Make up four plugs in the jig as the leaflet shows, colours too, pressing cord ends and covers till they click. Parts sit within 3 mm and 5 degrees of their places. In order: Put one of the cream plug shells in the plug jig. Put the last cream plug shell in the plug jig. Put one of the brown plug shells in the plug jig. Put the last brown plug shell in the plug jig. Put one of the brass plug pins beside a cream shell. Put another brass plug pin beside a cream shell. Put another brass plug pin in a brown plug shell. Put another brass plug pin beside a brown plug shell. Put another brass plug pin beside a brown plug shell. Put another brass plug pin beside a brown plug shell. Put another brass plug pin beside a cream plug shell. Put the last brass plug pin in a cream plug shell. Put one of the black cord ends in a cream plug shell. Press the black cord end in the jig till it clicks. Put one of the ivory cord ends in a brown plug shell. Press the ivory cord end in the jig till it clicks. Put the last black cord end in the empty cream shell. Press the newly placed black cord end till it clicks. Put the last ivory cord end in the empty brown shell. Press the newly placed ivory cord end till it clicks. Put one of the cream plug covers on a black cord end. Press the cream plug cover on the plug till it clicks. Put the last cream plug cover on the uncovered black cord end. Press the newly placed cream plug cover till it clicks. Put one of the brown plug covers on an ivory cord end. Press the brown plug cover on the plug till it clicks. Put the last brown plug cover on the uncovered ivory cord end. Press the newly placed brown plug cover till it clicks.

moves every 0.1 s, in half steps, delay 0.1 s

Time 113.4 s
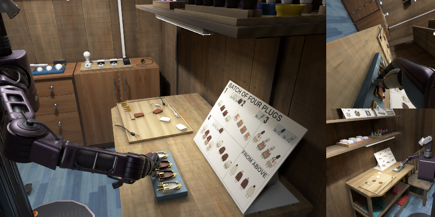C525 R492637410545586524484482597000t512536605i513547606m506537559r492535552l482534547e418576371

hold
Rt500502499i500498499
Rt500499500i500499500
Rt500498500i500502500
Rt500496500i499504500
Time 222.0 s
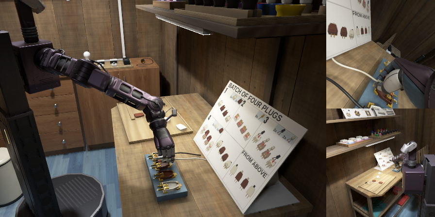C525 R506633427516599498527494404000t513530604i513548606m506538553r492536547l482534543e431561454

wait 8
R497498503
R497500505498500499500t501508498i502490496r500501499l500501499
R497504503
R499506502499500498500
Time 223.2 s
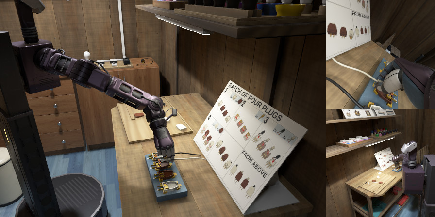C525 R506633427516599497527493404000t513530604i513548605m506538553r492536547l482535543e431561454

R499506502
R499506502
hold
R499502502
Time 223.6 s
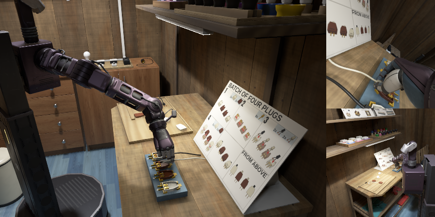C525 R506635427517599497527493404001t512529605i514547605m506538553r492536547l482535542e431561454

hold
hold
hold
R498498501511508503500t502510497
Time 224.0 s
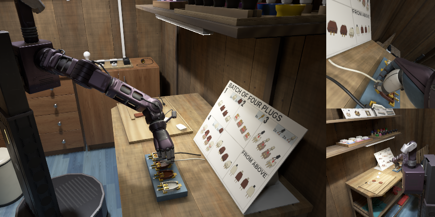C525 R506635427517599497527493404001t512529605i514547605m506538553r492536547l482535542e432561454

R499498496520512505500i501492498
R499500498518510504500
R498502501
R499502502
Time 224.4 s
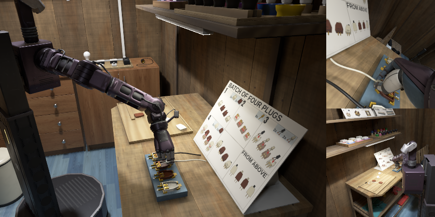C525 R506636427514599506521503402001t513530605i514548606m506538552r492536547l482535542e433562455

R499502502
hold
hold
hold
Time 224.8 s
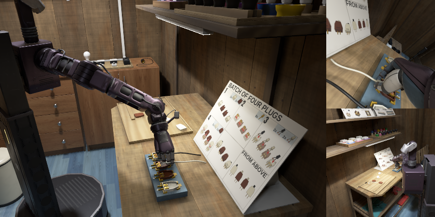C525 R506636427514599506521503402001t513530605i514548606m506538552r492536547l482535542e433562455

Rt502506498i501494498
Rt500501500i500499500
Rt500498500i500502500
Rt500496500i500504500
Rt500495500i499506500m500500501r500500501l500500501
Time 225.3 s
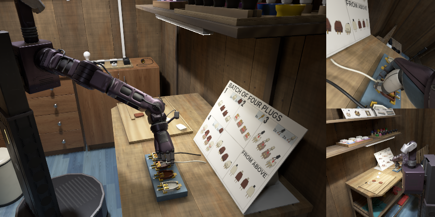C525 R506636427514599506521503402002t513529605i514549606m506538552r492536547l482535542e433562455

Ri499505500m500499504r500499504l500499503
Rt500499500m500500505r500499503l501498505
Ri499500500m500499506r500498505l500499503
Rm500500504r500500503l501498503
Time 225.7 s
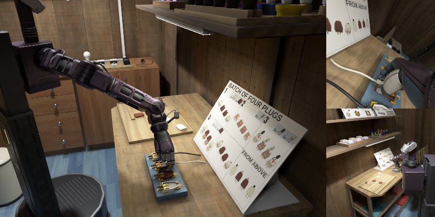C525 R506636427514599506521503402009t513524605i513555606m506537557r492535550l482534546e433562455

R499494502i500499499m499501503r500501503l501499503
R499490502m500500502r500500502
R498484501m500500502
R498484501l500500501
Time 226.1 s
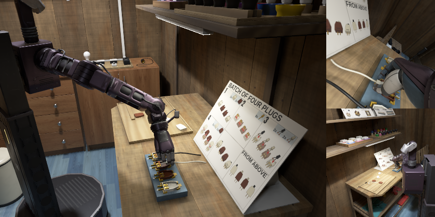C525 R506635427514599506521503402008t513525605i513554605m505537561r492535554l483533549e432562455

Rm500500501r500499501
hold
hold
R492496508r500500501
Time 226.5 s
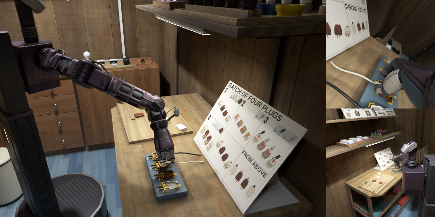C525 R506634427514599506521503402008t513525605i513554605m506537562r492534555l482533550e432561454

R483494515502500499500
R480494518
R482496517502500501500
R489502511502500501500
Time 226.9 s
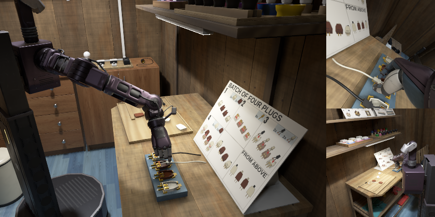C525 R503633429515599507521504402008t513525605i513554605m506537562r492534556l482533550e430559453

R495508505
R499512502
R499512502
R499516504
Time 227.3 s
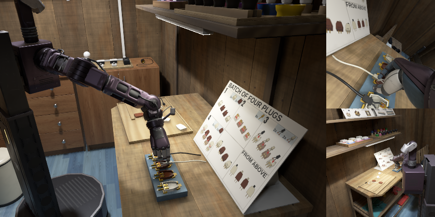C525 R502634430514599508521505402008t513525605i513553605m506537562r492534556l482533550e429559452

R501518504i499501501
Ri499502502
Ri499503502
R500506508i499505502
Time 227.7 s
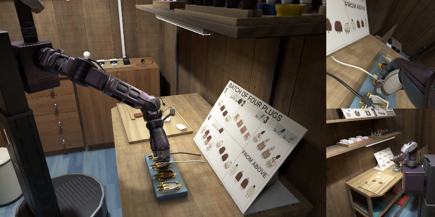C525 R502634429515599507521504402006t513525605i513550605m506537562r492534556l482533550e430559453

R500498508
R502490506i499505501
R501486504i499505501
R497486503i500502500
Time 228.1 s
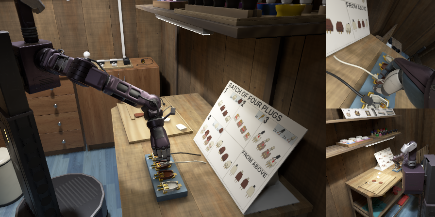C525 R502633430514599508521505402009t513525605i512555606m506537562r492534556l482533550e429559452

Ri500499499
Ri501498499
hold
Ri500499500
R507500496
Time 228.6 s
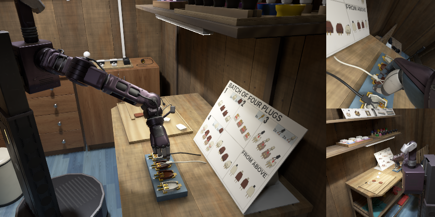C525 R502632430514599508521505402008t513525605i513554605m506537562r492534556l482533550e429558452

R521504484496500499500
R523510484
R512516491
R501516498
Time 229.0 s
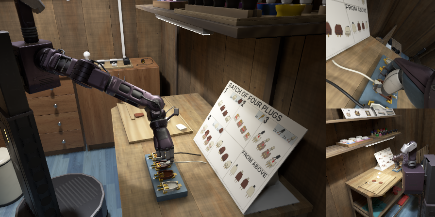C525 R506634427514599507521504402008t513525605i513554605m506537562r492534556l482533550e432561454

R499514502
R499508502
hold
hold
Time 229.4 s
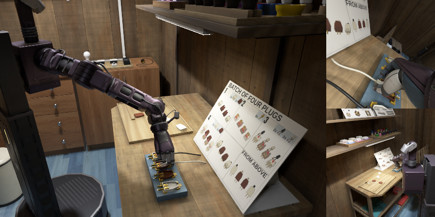C525 R506636427514599507521503402008t513525605i513554605m506537562r492534556l482533550e433562455

R497500503
hold
hold
Rt500505500i500495500
hold
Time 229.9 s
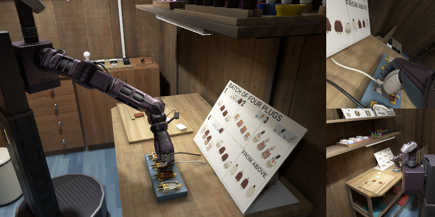C525 R506637427514599506521503402008t513525605i513554605m506537562r492534556l482533550e433562455

Rt500505500i501494500
Rt500505500i501494500
Rt499502499i500498499
Rt500506498i501494498m500499499r500500499l500500499
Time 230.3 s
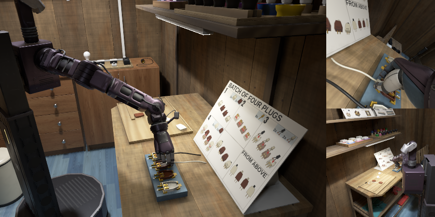C525 R506637427514599506521503402001t513529605i513549606m506537562r492534556l482533550e433562455

Rm500500497r500500497l500500498
R499498502
R497496505m500500497l500500498
Rr500500498l500501498
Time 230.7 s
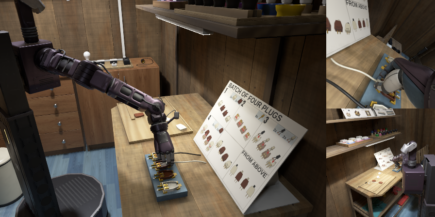C525 R506637427514599506521503402000t513530605i514549606m506537559r492534553l482533548e433562455

R499496502
R500494500
hold
hold
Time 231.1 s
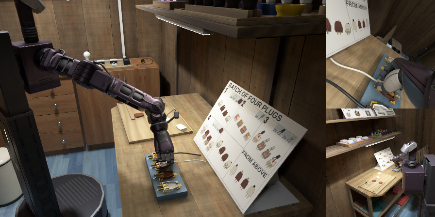C525 R506636427514599507521503402000t513530605i514549606m506537558r492534551l482534546e433562455

hold
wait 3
R499500502
R499502502
R499502502
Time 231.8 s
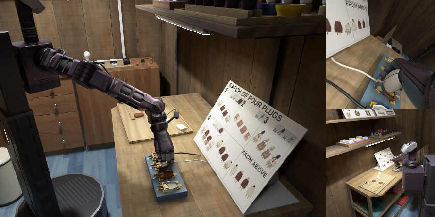C525 R506636427514599507521503402000t513530605i514549606m506537558r492534551l482534546e433562455

R499502502
hold
hold
Rt501505499m500500499r500501499
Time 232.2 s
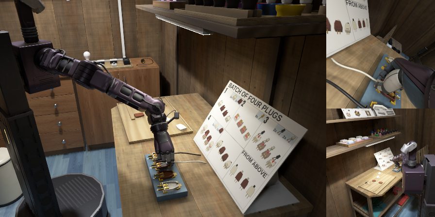C525 R506637427514599506521503402000t513530605i514549606m506537558r492534551l482534546e433562455

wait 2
Rt501503499i500497499
Rt499500500i500501500m500500501r500499500
Rt500498500i500502500
Rt500496500i500504500
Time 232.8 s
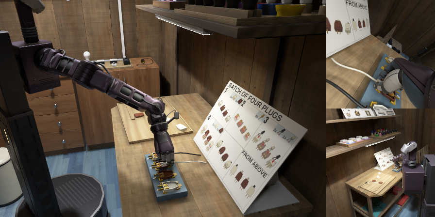C525 R506637427514599506521503402001t513529605i514549606m506537557r492535551l482534546e433562455

Rt500495500i499505500m500500501r500500502l500500501
Rm500500502r500500503
Rt499498500i499502500r500500503l500500501
Rm500500502l500500501
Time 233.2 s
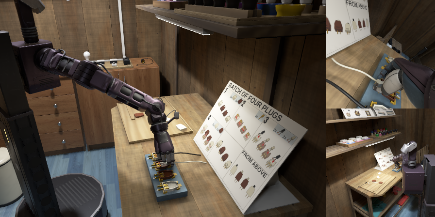C525 R506637427514599507521503402008t513525605i513554606m506537559r492534552l482534547e433562455

R498496501i500500499m500500502r500500502l501499503
R498492501
R499484502m500500502l500500501
R497478503
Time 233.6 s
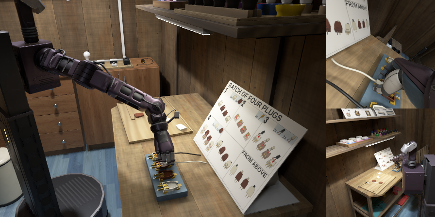C525 R506636427514599507521503402008t512524605i513554605m506537562r492534555l482533550e433562455

R497478503t500501500
Rl500500501
R499496502
hold
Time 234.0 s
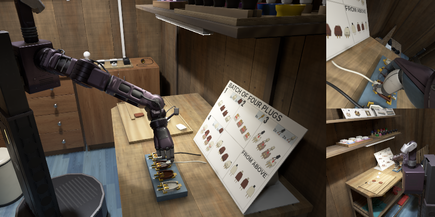C525 R506633427514599506521503402008t512525605i513554605m506537563r492534555l482533550e432561454

hold
R498478517500496500500t500499500i499501501
R497462536500488500500
R493466574498476501500e476482481
R491484614499462502500e482488486
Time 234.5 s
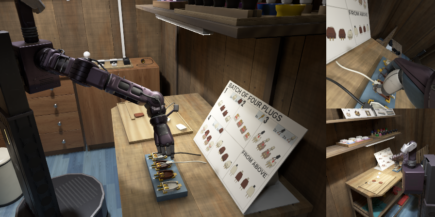C525 R506629430514599507524503403009t512524605i512555606m506537563r492534555l482533550e430559452

R491496637499456502500e490496492
R490500643501452502500
R491500647501452502500
R491500645501452502500
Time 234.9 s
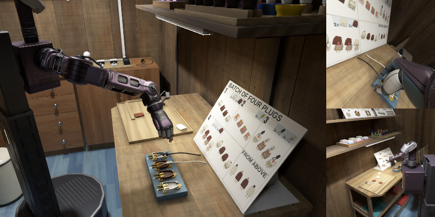C525 R503627459510599510555503417009t512524605i512555606m506537563r492534555l482533550e427557451

R489502648502452501500
R489502646502452501500
R491500645504452501500
R491500645504452499500
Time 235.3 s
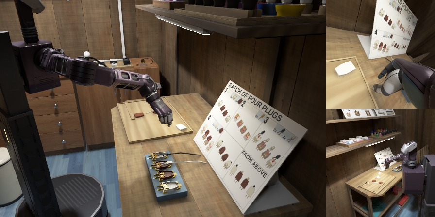C525 R501627486506599512577503437009t512524605i512555606m506537563r492534555l482533550e431559454

R489500648504450499500
R488500644504452499500
R489498646506452498500
R490500643506454498500
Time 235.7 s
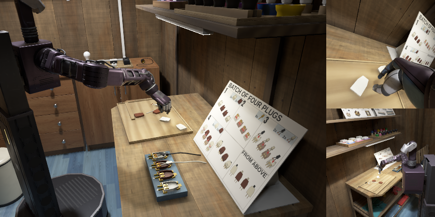C525 R499627516501599516594504467009t512524605i512555606m506537563r492534555l482533550e439565462

R490500643505454497500
R490500641507454496500e536528567
R490498633507456496500
R492502618507460496500
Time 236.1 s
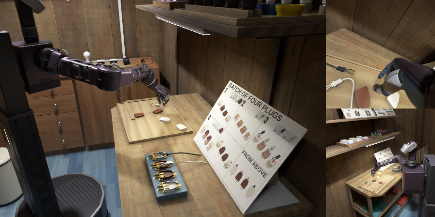C525 R497627549497598520600503504009t512524605i512555606m506537563r492534555l482533550e449573479

R492518593505468497500
R493530568503478497500
R495538536502488499500
R497536513502496499500
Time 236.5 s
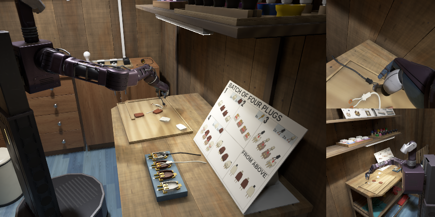C525 R496630566494598521597501524009t512524605i512555606m506537563r492534555l482533550e452577488

R498522501
hold
hold
hold
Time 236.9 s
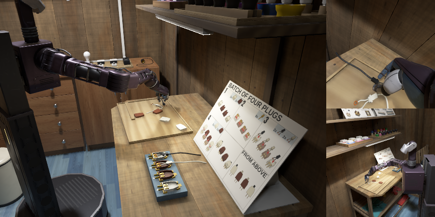C525 R496636568494597522597500525009t512524605i512555606m506537563r492534555l482533550e452580489

R498498501
hold
hold
R498498499
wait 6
R503506510
R505512519
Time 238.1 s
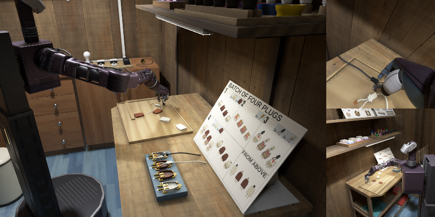C525 R496635567494597522597500525009t512524605i512555606m506537563r492534555l482533550e452580489

R506516521
R505516517501500502500
R503514510
R499512504500500500500
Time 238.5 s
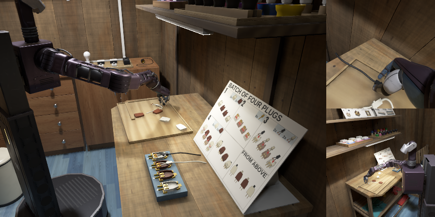C525 R497639571493597522597501525009t512524605i512555606m506537563r492534555l482533550e452582493

R498510501
R498506501
R498504501
hold
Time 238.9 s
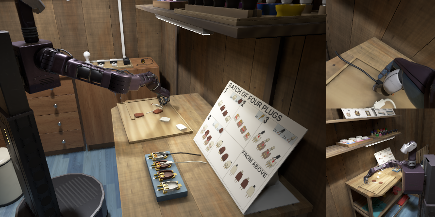C525 R498641571493597522597501525009t512524605i512555606m506537563r492534555l482533550e452583494

Ri500500499
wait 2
Rt500506499i500496500
Rt500506500i500497501
R498500501i500497501
Rt500505500i501495500
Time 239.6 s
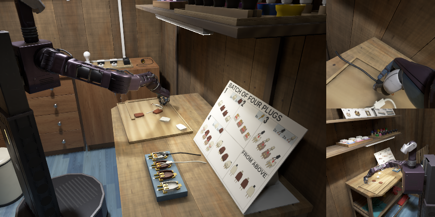C525 R497641571493597522597501525004t513527605i513552605m506537563r492534555l482533550e452583494

Rt500506500i501493500
Rt500502500i501493500
Rt501505498i501494498m500500499l500500499
Rt501510496i502491496m500500497r500500498l500500498
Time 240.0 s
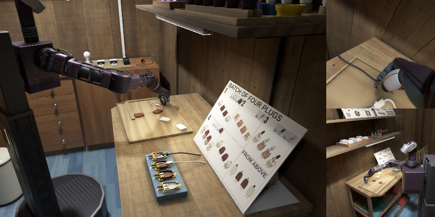C525 R498641571493597522597501525000t513530606i513550607m506537563r492534555l482533550e452583494

R496498501t501511496i501491496l501500498
R496492501t501512496i502489496m500500497r500500497l501500498
R498482501t500509497i501490497m500500497l501500498
R498468501t500506498i501492498r500500498l500500498
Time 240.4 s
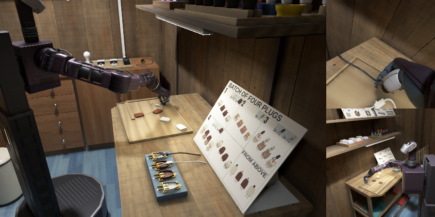C525 R497640571493597522597501525000t513531604i513549606m506537560r492534553l482533548e452583494

R498468501t501506499i501493498m500500497r500500498l500500498
Rr499501498
Ri501493498m500500499l500501499
hold
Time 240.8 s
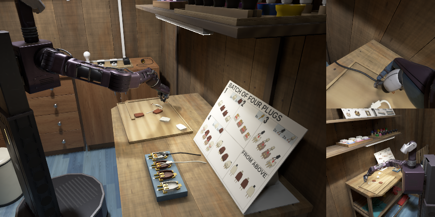C525 R497636571493597522597501525000t512531605i514549606m506537556r492534551l482533546e452581493

hold
hold
hold
R499472496
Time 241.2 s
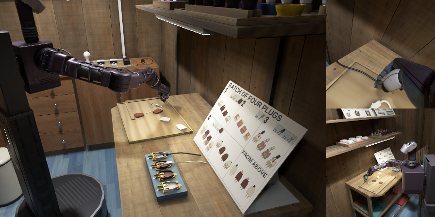C525 R497636571493597522597501525000t513531605i513549606m506537556r491535550l482534545e452581493

R499444488499504498500e502472483
R502430454497518490500
R505432416498532484500
R507452384499544480500
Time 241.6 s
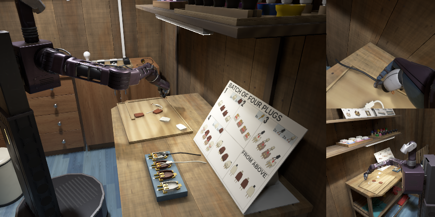C525 R498627568497598522598499521000t513531605i513549606m506537556r491535550l482534545e452577489

R508478367499550480500t501508497i501492497m500500501
R509494363502550483500t501509497i501491497
R512498358505552486500t502510497m500500499
R512500356506552490500t502511497i502490497r500501499l500500499
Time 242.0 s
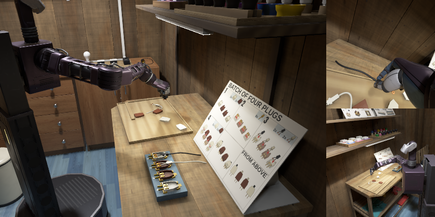C525 R501621542517597520598485488000t513531605i513549606m506537557r491535550l482534545e446571473

R514500356505552495500t502511496i502489496m500500498r500501498l500501498
R512500358506550498500t501511496i502488496m500500498
R513500360506548500500r500501498
R515500362507548504500t501508498i501491498
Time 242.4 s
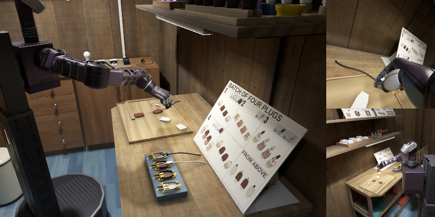C525 R504621512528595516586483453000t513531605i513549606m506537555r491536548l482535544e437564460

R517498359506550509500t501507498i501492498r500500501
R514498366507548513500t501506498i501493498m500500501l501499501
R513498377506544515500t501508497i501492497m500500502r500499502e484492486
R512498389504538515500t501509497i501491497e492502492
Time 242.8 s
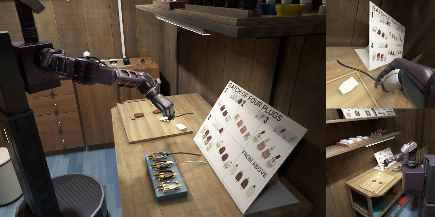C525 R507621483527595512566490425000t513531605i513549606m506537554r491536549l482535544e431558454

R511498410502532514500t501510497
R505498449500518508500t501510497i502490497m500500499r500500499
R502498483t501511496i502488496r500501498l500501499
Rt501508498i502491497
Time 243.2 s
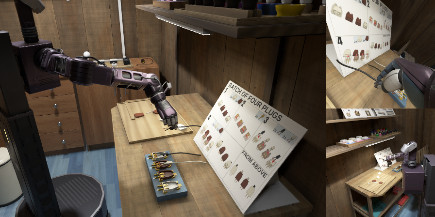C525 R510621464520597509548498412000t513531605i513549606m506537556r492535549l482534544e430558453

Rt501506499i501493498r500500501l500500501
R499498502m499500501
Rt501507498r500499502 B498498500
Rm500500502 B490491500
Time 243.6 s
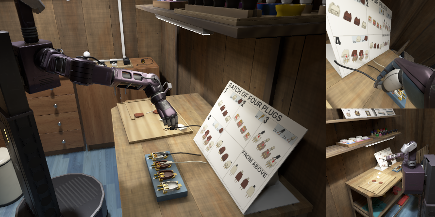C525 R510621464520597509548498412000t513531605i513549606m506537555r492535549l482534545e430558453

B479481501
B468471502
B461464502
B458461502
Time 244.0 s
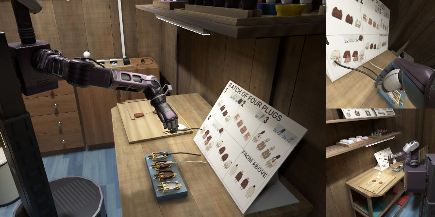C525 R510621454520598508548497413000t513531605i513549606m506537557r492535550l482534545e430558442

B459463501
B464468501
B473476501
B485486501
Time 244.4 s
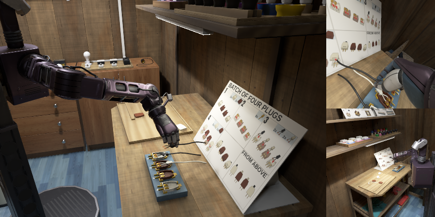C525 R509621431520597509549498413000t513531605i513549606m506537557r492535550l482534545e429558420

hold
hold
hold
hold
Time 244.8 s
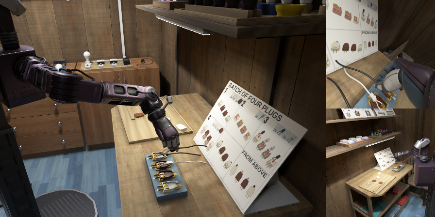C525 R509621427520598509549498413000t513531605i513549606m506537557r492535550l482534545e430558414

hold
hold
hold
hold
